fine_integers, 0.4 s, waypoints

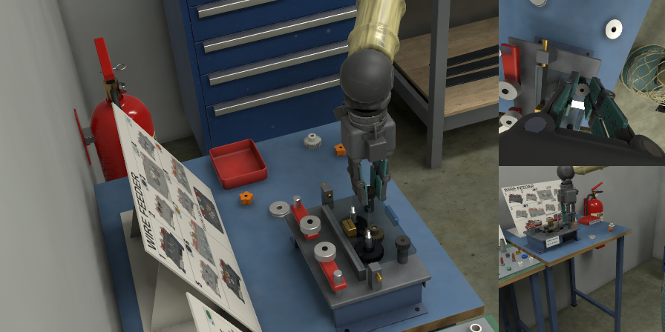R 736 -211 129, 0 0 -100, -94 33 0, 21. Camera 1400 611 1009, -37 -70 -61, -84 53 -11
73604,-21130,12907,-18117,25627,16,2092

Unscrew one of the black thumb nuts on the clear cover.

73673,-21122,12884,-27393,15367,28,0
